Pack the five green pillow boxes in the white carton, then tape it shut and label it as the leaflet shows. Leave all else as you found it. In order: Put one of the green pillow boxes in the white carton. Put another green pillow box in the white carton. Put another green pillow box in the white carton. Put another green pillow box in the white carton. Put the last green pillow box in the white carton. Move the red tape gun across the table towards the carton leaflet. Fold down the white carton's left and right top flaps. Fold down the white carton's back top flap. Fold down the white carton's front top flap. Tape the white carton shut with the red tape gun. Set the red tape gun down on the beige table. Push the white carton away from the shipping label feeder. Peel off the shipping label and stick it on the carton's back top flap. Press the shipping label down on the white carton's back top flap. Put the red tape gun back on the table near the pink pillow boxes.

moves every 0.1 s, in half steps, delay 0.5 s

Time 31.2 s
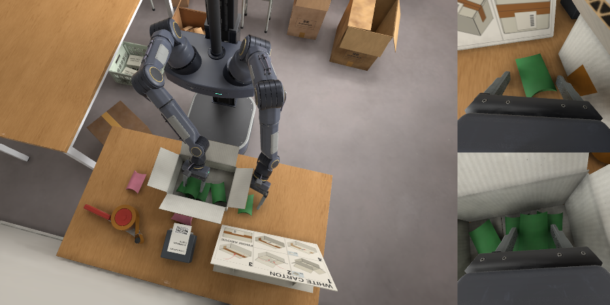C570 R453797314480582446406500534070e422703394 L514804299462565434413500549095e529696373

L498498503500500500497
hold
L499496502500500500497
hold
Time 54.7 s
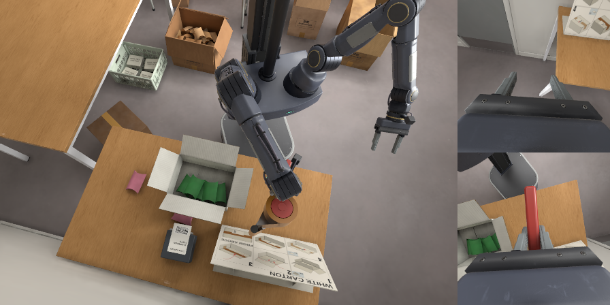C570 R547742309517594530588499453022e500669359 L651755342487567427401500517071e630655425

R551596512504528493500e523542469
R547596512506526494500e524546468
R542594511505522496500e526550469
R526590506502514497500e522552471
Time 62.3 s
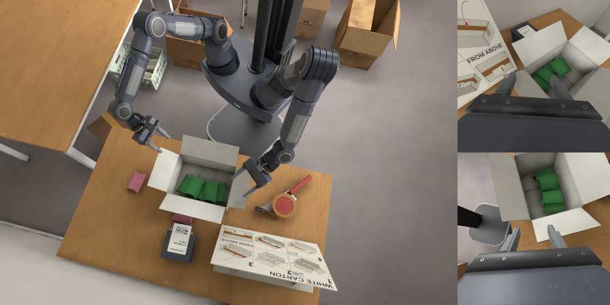C570 R423758349553580472454499411058e424683432 L503758305435561455440495580088e558656371

R523556465496506495500 L503516490521470485500
R542536469 L505516491521472485500
R542528476 L506514494521474485500
R526512488 L505512496524478484500
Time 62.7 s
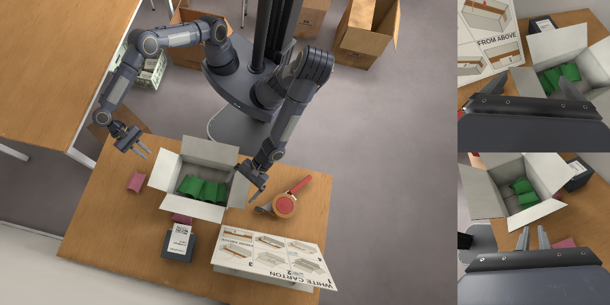C570 R407766339557569455438500421003e415701428 L503762302452571449421492561110e554655371

R511504497 L503512499526480483500
L503510502526482483500
L501512503526484483500
L494526499522488487500
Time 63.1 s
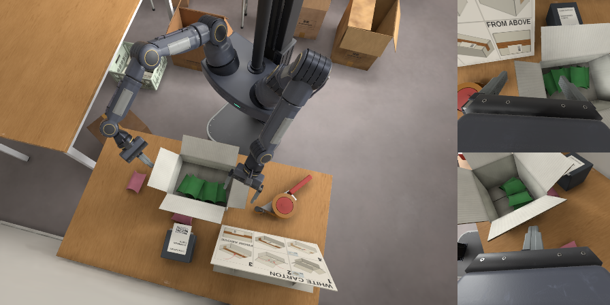C570 R413775332557567453436500423000e416707424 L504766300472584453409493542110e554657367

L484542495517492491500
L481546493509496493500
L481542493
L488524497
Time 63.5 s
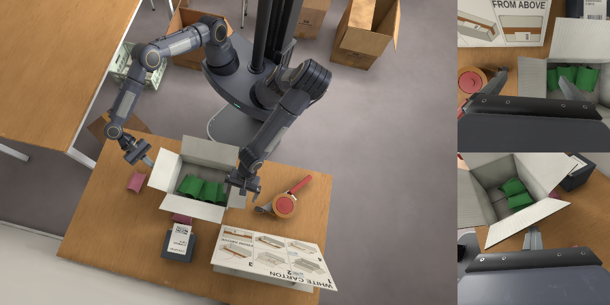C570 R415776332557567453436500423000e416707423 L504769300488594468404498528110e553661361

L497508501
hold
hold
hold
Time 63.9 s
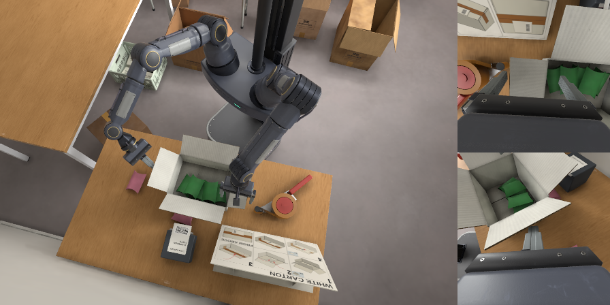C570 R415776332557567453436500423000e416707423 L500778298494597475403500524110e546668353

hold
L499496502
L498496503
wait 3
R511482502500502500500 L490476506
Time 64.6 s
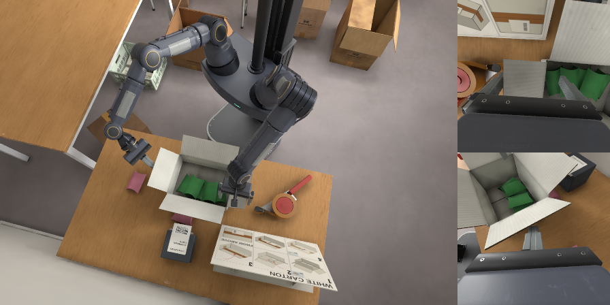C570 R415776332557567453436500423000e416707423 L500779298494597475403500524110e545669353

R521466501 L478456510
R529460499 L468446511
R530466497 L465454512
R535468493 L455456513
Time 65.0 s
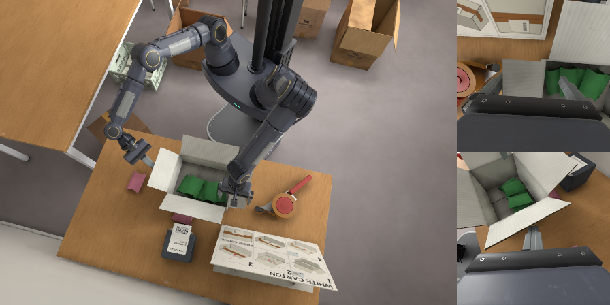C570 R415776332557567453436500423000e416707423 L500779298494597475403500524110e545668353

R540470491 L450464514
R547476491 L446474517
R553484490 L443484517
R558492488 L446490517
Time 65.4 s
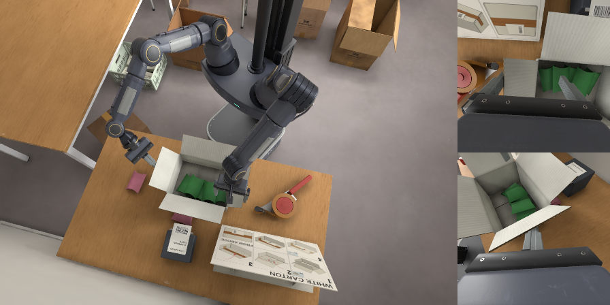C570 R420769331557567452436500423000e418700424 L494770300494597475403500524110e545666356

R558502488 L452498513
R561514488 L454504514
R557522487 L457512514
R550530490 L460516513
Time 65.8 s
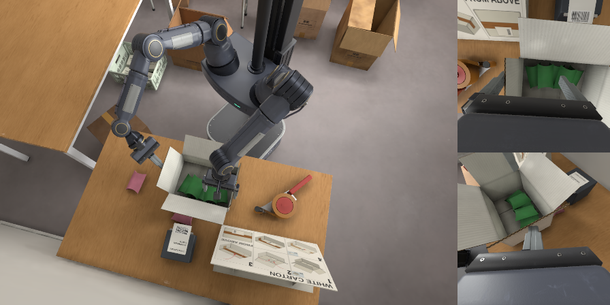C570 R429765329557567452436500423000e422694424 L482764303494597475403500524110e540665357

R542536492 L463522511e463516496
R533542496 L466528510
R524546498 L469532509
R516542500 L474534508
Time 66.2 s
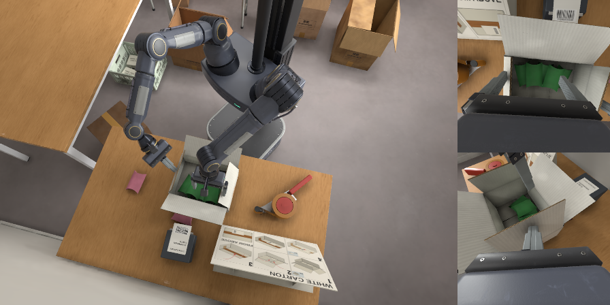C570 R441767326557567452436500423000e426693422 L472765305494597475403501524110e533668356

R509536501 L480538507
R506524501 L487538506
R502514501 L492532505
R498508503 L495526504
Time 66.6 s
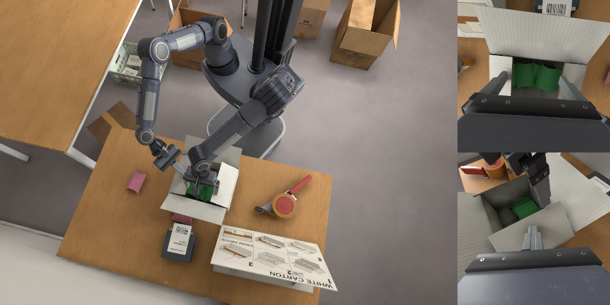C570 R448775324557567452436500423000e427696419 L465771307495597475403501524110e525671355

R497500505 L498520503
R491478511 L499512502
R485454517
R488430532500502500500
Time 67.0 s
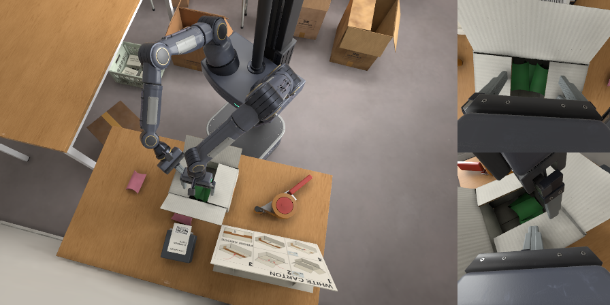C570 R450780323557567452436500423000e427699417 L462779308494597475403501524110e521675353

R498420550502506501500
R517430573502510504500
R534452588504514505500
R541476595505514503500
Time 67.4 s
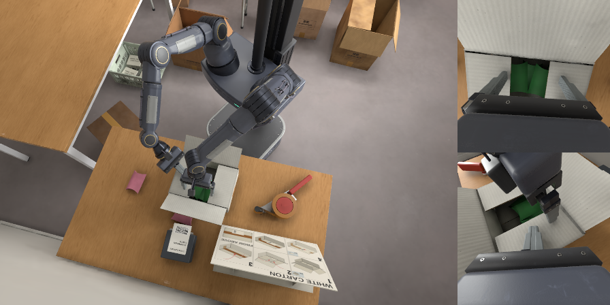C570 R448776325557567452436500423000e427696419 L461781308494597475403501525110e520677353

R542492597505514503500 L502500501
R544502601505516503500
R546504602505516503500
R543516596505514503500
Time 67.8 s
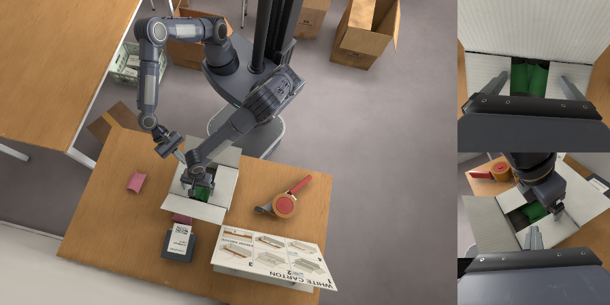C570 R451762339552569449430500428000e428677433 L461781308494597475403501525110e520677353

R540526589505512503500
R531530572505510503500
R522524553503508502500
R513514529
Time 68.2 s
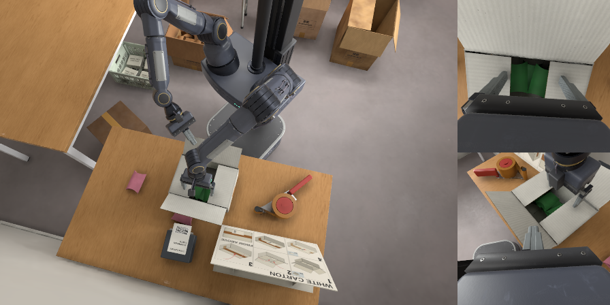C570 R460762360544572446422500437000e430666448 L461781308494597475403500525110e520677353

hold
hold
hold
hold
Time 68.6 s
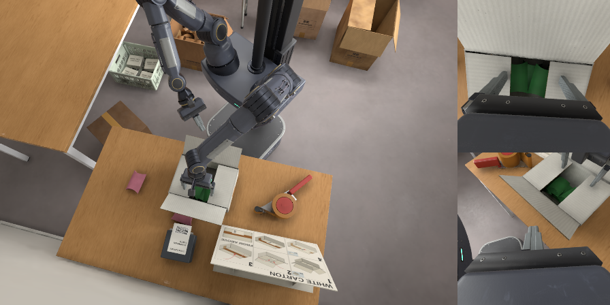C570 R467767375538574444417500444000e428665456 L461781308494597475403500525110e520677353

R509508485
R518518469500502500500
R525524454500504500500
R527524451
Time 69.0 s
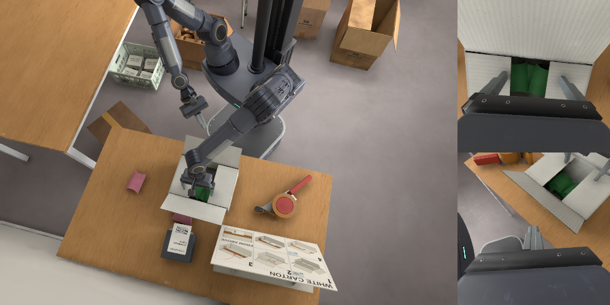C570 R467768376538574445417500444000e427665456 L461781308494597475403500525110e520677353

R522520455499502502500
R514510464
R506490471498502499500
R497472477
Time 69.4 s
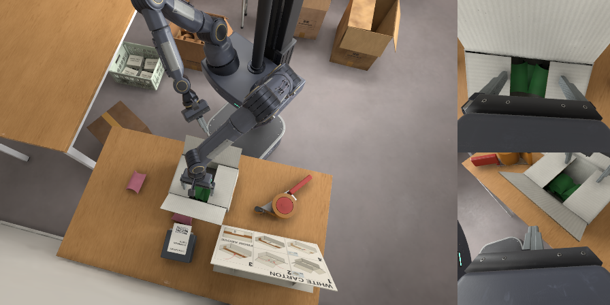C570 R470771370537574444416500445000e426669449 L461781308494597475403500525110e520677353

R492462474497502498500
R492462467495502497500
R490468462495502497500
R488472458494504499500
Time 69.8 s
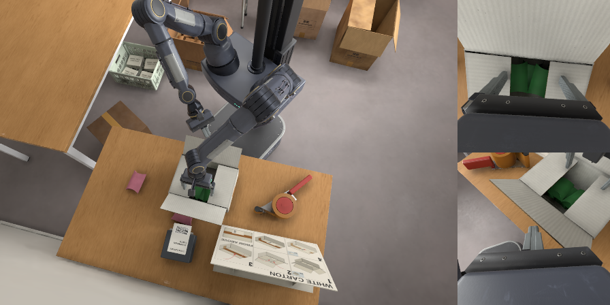C570 R474774362536574444416500446000e428671441 L461781308494597475403500525110e520677353

R487480455494504499500
R487488452495504497500
R486498450493506496500
R486506450493510496516
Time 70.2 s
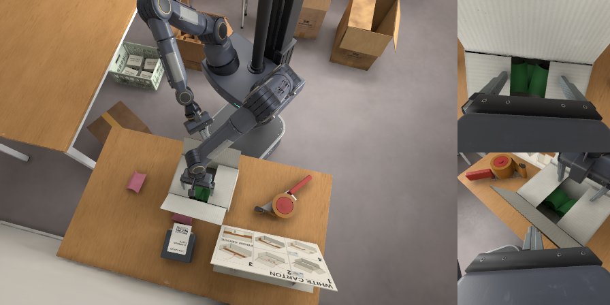C570 R472766355537572441415501447000e434667441 L461781308494597475403500524110e520677353

R488514453490512497500
R492522455490514497538
R500528465490518497500 L502500501500500500500
R513532475490522497540 L503496499
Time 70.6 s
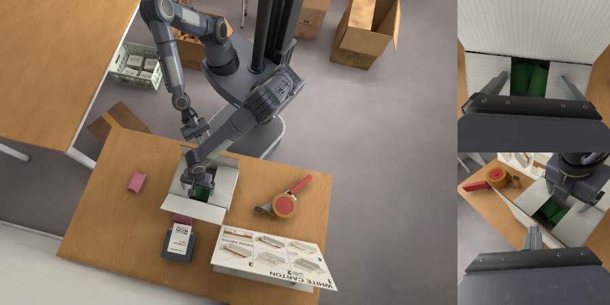C570 R469764344537569437414500450000e435669437 L461781308494597475403500524110e520677353

R516532481489524496540e425616485 L510478492
R519532484489524496540e440620483 L518456481
R525530485489524496539e464616474 L527438467496506502500
R533528485489524496534 L530430462491514507500
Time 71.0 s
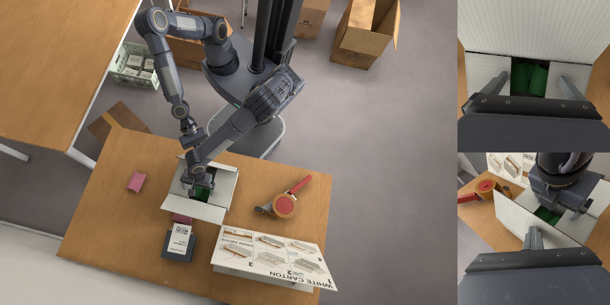C570 R468768335532563430409500458012e425681432 L461781308494597475403500524110e520677353

R534524486489522496500 L532444463487522511500
R532522486490520497500 L529464466486526512500
R527524490495514497500 L528476468485528514500
R519524495 L525480470485528514460
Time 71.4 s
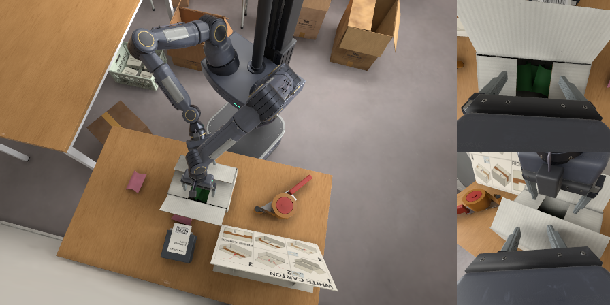C570 R472774331520556420403499475070e413704429 L464773304493596474403499526110e525674353

R511518502501502498500 L524484472485528514460
L524488472485528514460
L525492470486528512500
L525494470486528512500
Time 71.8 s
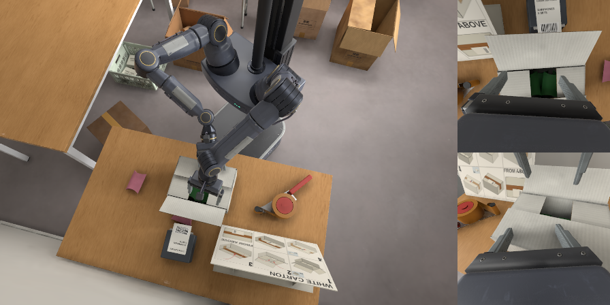C570 R478778327509550414401499489090e415719421 L470764296479592467410495543110e538669354

R501516505504500500500 L524496472485528514460
L524496472485528514460
L524496475485528514460
L525496473485528514460e590562470
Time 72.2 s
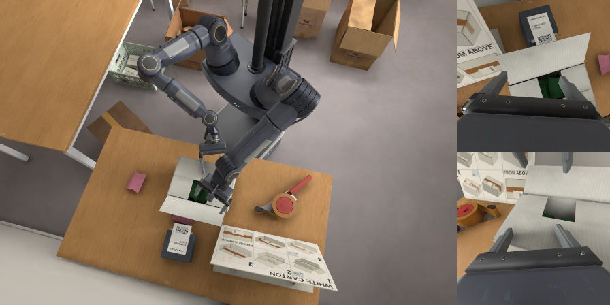C570 R479778327509548413401500490090e415721421 L475762290463585463422492562098e549669352

L525496473485528514460e596578469
L526494471485528514500e595592473
L525494473483528513500
L524496475483528513500
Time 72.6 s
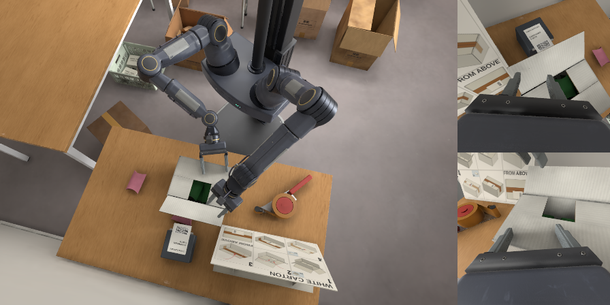C570 R479778327509548413400500490090e415722421 L480761284447577464437493577040e564676347

L524502475484530516500
L526512476484530516500
L526524476485528514500
L525530478485528514500
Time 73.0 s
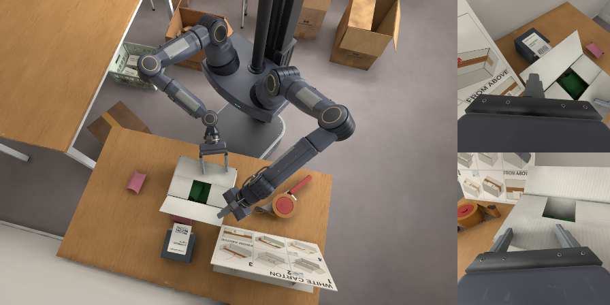C570 R479778327509548413400500490090e415722421 L486761278433567468454497589000e583694342

L525540478485528514500
L525546478484526511500
L520542482487522511500
L514530488490518508500
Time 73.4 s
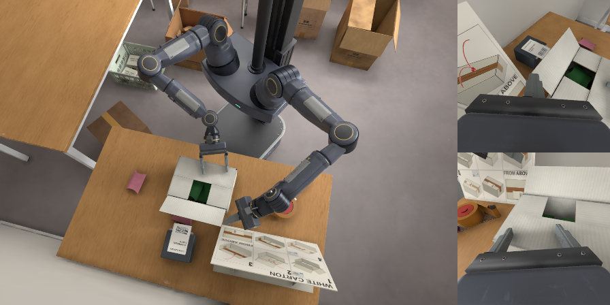C570 R479778327509548413400500490090e415722421 L492763272420556476474504597000e594718339

L508514495492510505500
L503504499
L499498502500500500500
L499498502
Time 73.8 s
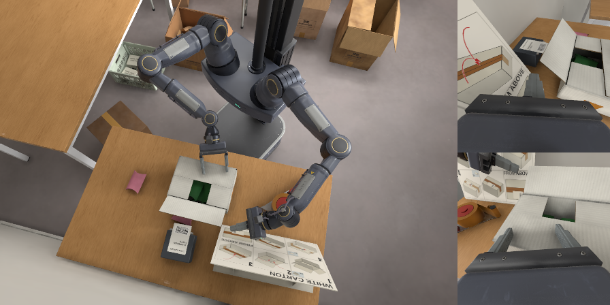C570 R479778327509548413400500490090e415722421 L497773267412546487492513599000e594740338

L499498502500500500500
L493498503492502502500
L486498503486504503500
L479498504478506506500
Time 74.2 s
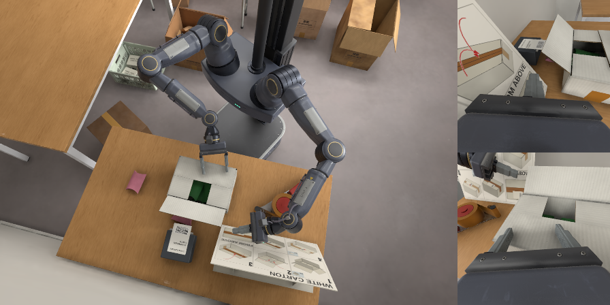C570 R479778327509548413400500490090e415722421 L498775266411544490496516599000e592743338

L475498503474508508500
L472498504473508507500
L471498506473508507500
L467496508475508506500
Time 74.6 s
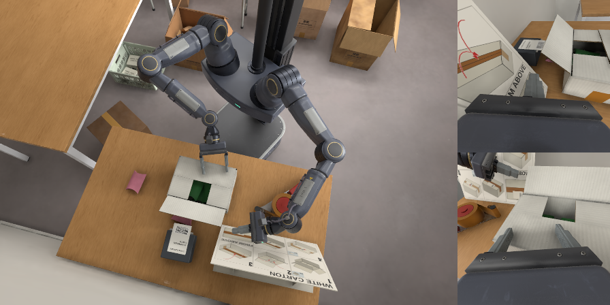C570 R479778327509548413400500490090e415722421 L497775266410542489497520598000e592745338

L464498509481506505500
L462496510488504504500
L462496512
L474490517503500499500
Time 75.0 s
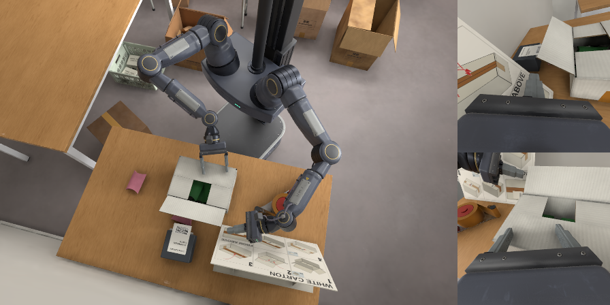C570 R479778327509548413400500490090e415722421 L491775267407535487502539592000e590751339

L489484519508500495500e508470495
L503480523509500493500
L506480529511500493500
L506480536514500492500
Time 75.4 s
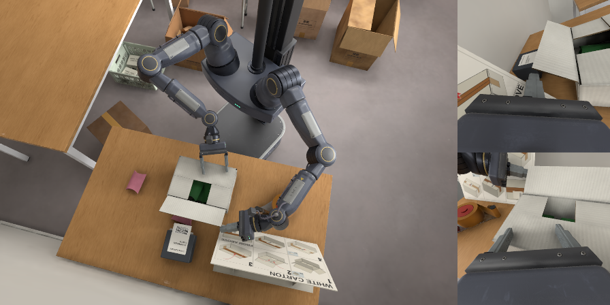C570 R479778327509548413400500490090e415722421 L483774268406531487503548588000e587755338

L508484542515500490500
L509490547515502490500
L510494550516500489500
L510502550515498490500
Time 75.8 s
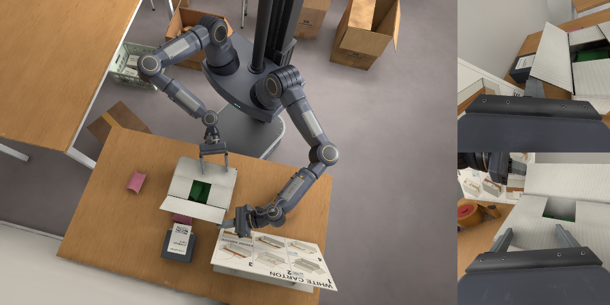C570 R479778327509548413400500490090e415722421 L483771273407535489505542591000e590748338

L511506551513494489500
L510504550515492490500
L507500546514490492500
L506502541513486494500
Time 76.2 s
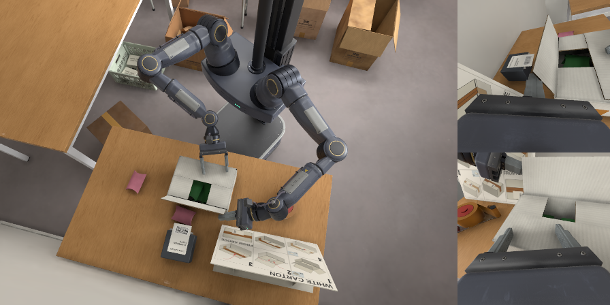C570 R479778327509548413400500490090e415722421 L485769281410543493507531595000e595739339

L504508540515482495500
L502514536514482497500
L500520535514484497500e500458504
L499524532514486497500e495458501
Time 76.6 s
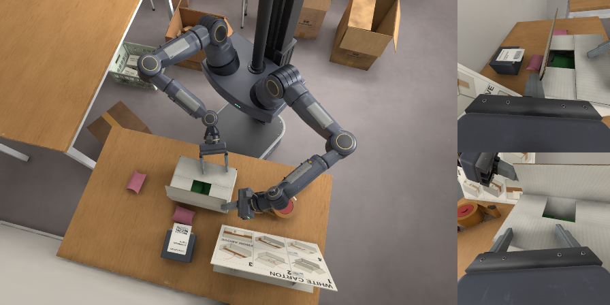C570 R479778327508548413400500490090e415722421 L487770290413549492502521598000e600731342

L497526528511486497500e489464498
L496524526510488499500
R501514505 L494522522508492498500
R503502499502498501500 L494522518507496497500
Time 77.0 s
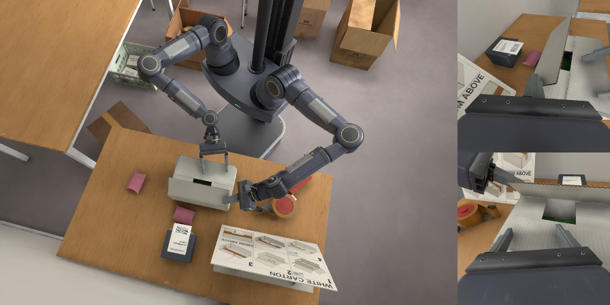C570 R479778327509548413400500490090e415722421 L489772296417553484489512599000e602721344

R502490489500496500500 L495518513505500499500
R502488469494492499500 L496512507
R506490450485488498500
R506500450485488498500
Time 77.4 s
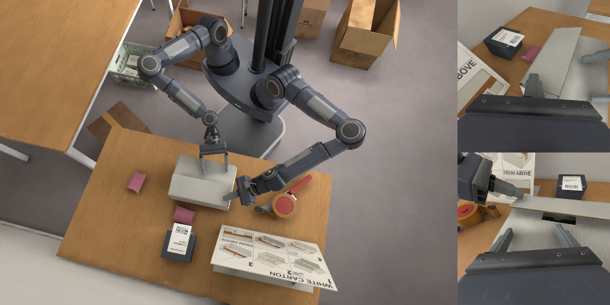C570 R479778327509548413400500490090e415722421 L489777299419555479479506597000e601714344

R504504458488490497500
R503512476492494498500
R502518492496498500500
R501514503
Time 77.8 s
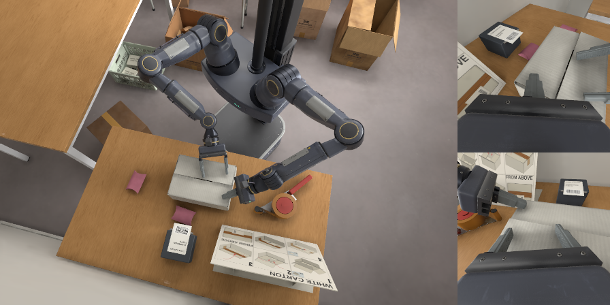C570 R480776320513543411401500485090e416724420 L488778300419555480479504598000e600715344

R500510504
hold
hold
L510482503
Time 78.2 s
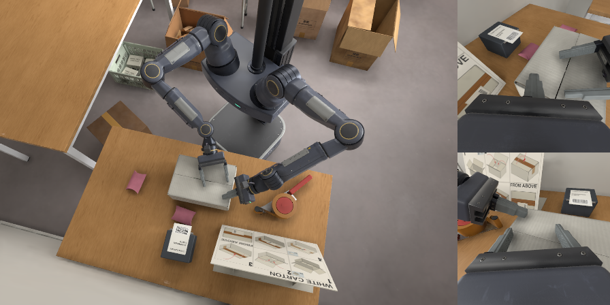C570 R481778314518537409402500481090e416732419 L488778300419555480479504598000e600715344

L520456505498500496500
L533438499488502493500
L546444490479504488540
L554478476467508480540
L553512469457510474540
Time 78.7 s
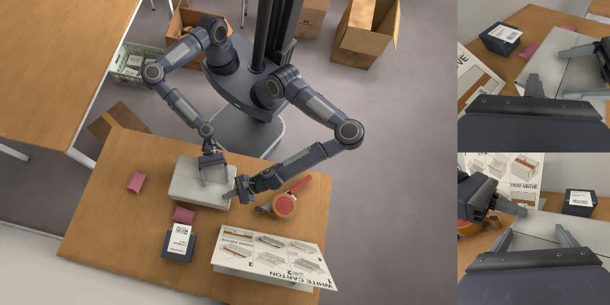C570 R481778314518537409402500481090e416732419 L489777301419556480479504598000e601714344

L556526466452512471540
L556524468453516470540
L557520471453518470534e497470512
L560518473454520468500
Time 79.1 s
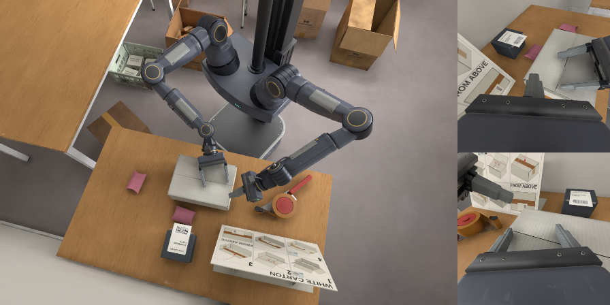C570 R481778314518537409402500481090e416732419 L498768298424559474483520596000e605704351

L560514478453522465500
L562512479453524465500
L560508485454528463500
L562506490455530462500
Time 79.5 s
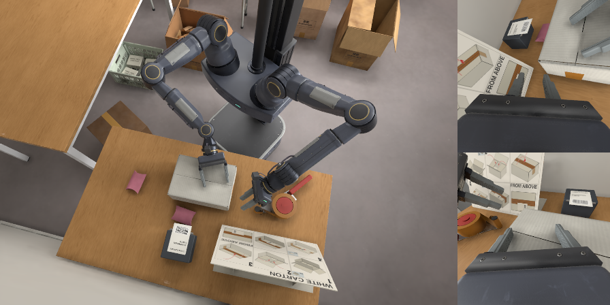C570 R481778314518537409402500481090e416732419 L510773291434563460501554584053e605698354

L561504495455532459500
L561502499456534460500e490464520
L560500505459538459500e494470522
L561502511462540459500e494470522
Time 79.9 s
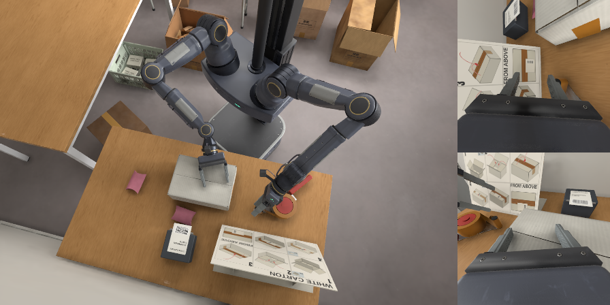C570 R481778314518537409402500481090e416732419 L523776286442564450531575559058e605693357

L556498519463544457500
L556500527466544459500
L555502533471546459500
L555504537473546460500
